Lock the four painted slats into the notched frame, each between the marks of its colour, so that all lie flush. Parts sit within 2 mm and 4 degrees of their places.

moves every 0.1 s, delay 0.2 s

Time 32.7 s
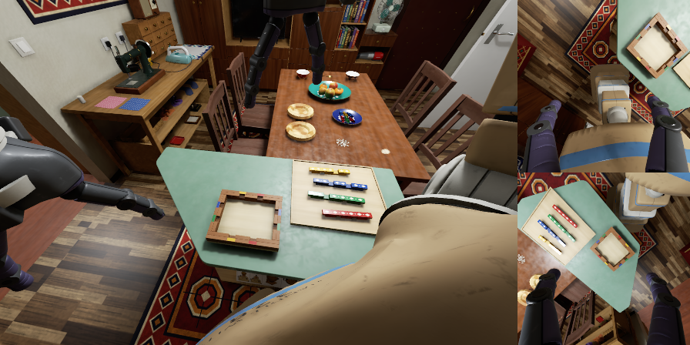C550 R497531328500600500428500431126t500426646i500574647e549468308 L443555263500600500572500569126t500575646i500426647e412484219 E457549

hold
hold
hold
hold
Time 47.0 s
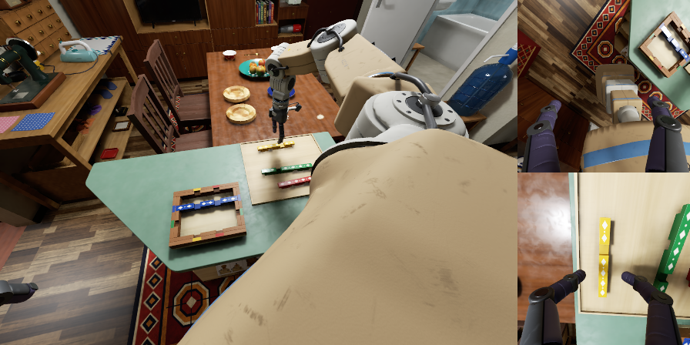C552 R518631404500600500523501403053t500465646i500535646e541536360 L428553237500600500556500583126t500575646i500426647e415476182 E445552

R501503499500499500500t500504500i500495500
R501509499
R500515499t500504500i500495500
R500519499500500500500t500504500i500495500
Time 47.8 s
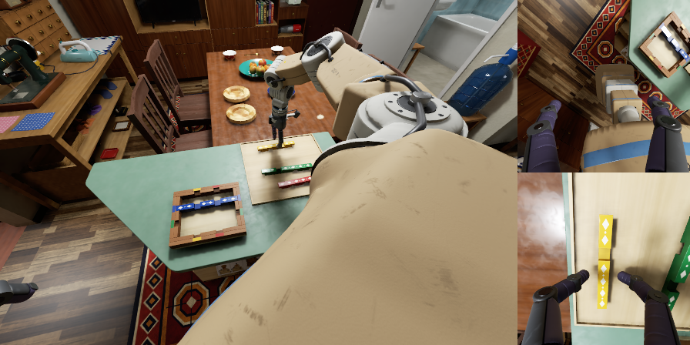C552 R518642404500600500524500403039t500472646i500527647e536544359 L428553237500600500556500583126t500575646i500426647e415476182 E445552

R500503498t500504500i500495500
Rt500504500i500495500
Rt500504500i500495500
Rt500504500i500495500
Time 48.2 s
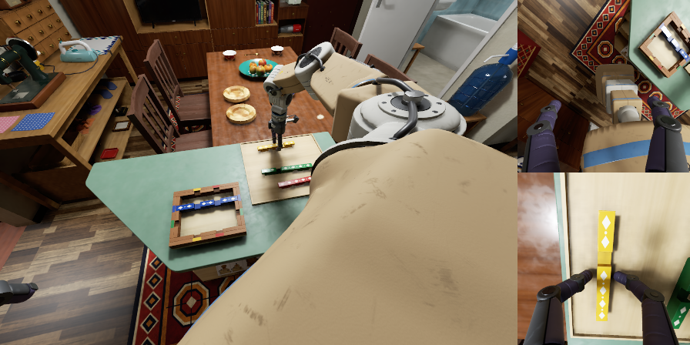C552 R518645404500600500524500403028t500476646i500521647e535546359 L428553237500600500556500583126t500575646i500426647e415476182 E445552

Rt500504500i500495500
Rt500504500i500495500
R501497498t500504500i500495500
Rt500503499i500494498
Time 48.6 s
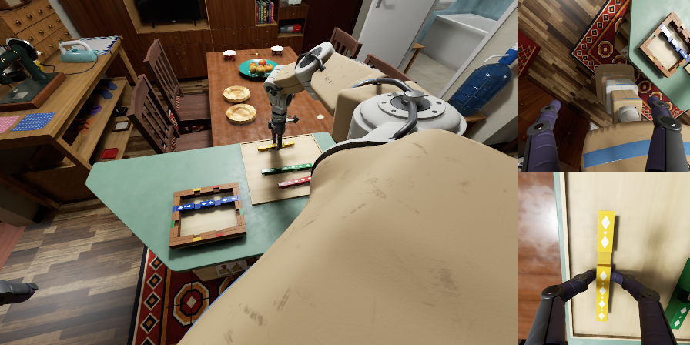C552 R518645404500600500524500403019t500481646i500517647e535546359 L428553237500600500556500583126t500575646i500426647e415476182 E445552

Rt500511496i500482492
Rt500518492i500472485
Rt500520490i500470483
Rt500521490i500470484
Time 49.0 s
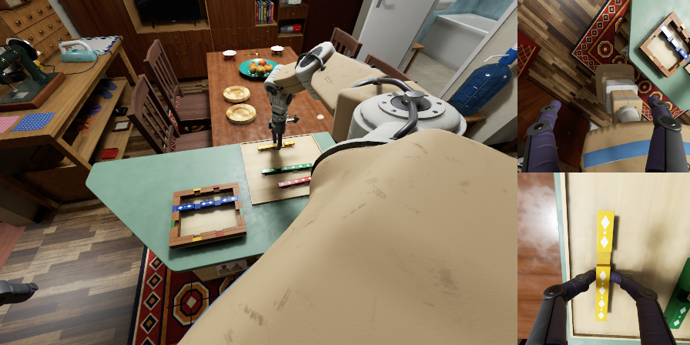C552 R518645404500600500524500403015t500482646i500514646e535546359 L428553237500600500556500583126t500575646i500426647e415476182 E445552

R501496498
R501492498
R500485498
R499478497
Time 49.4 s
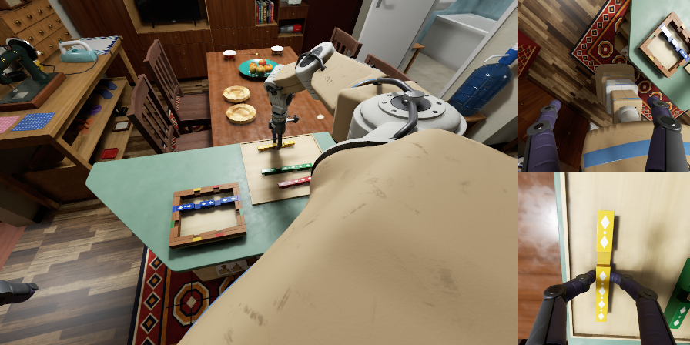C552 R518645404500600500524500403014t500483645i500514646e536545359 L428553237500600500556500583126t500575646i500426647e415476182 E445552

R495473492500503500500
R490472485500507500500
R481477475500513499500
R471485464500519500500
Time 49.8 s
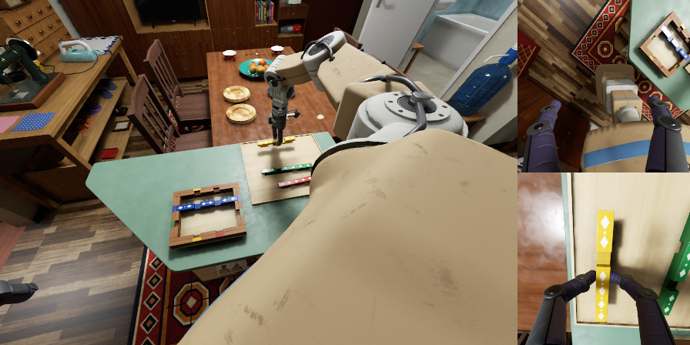C552 R517636403500600500521500402014t500483645i500514646e541538360 L428553237500600500556500583126t500575646i500426647e415476182 E445552

R464492456500523500500
R461496452499525500500
R458498450499526500500
R459499450499526500500
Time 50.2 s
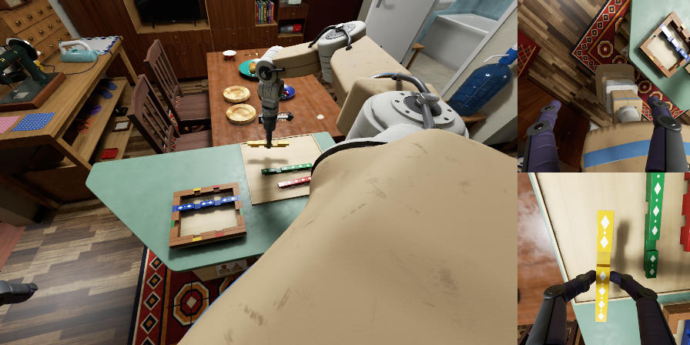C552 R504631387500600501493501400014t500483645i500514646e543536360 L428553237500600500556500583126t500575646i500426647e415476182 E445552

R460499450499526500500
R459498450499527500500
R458498450500527501500
R458499450500527501500e456501493
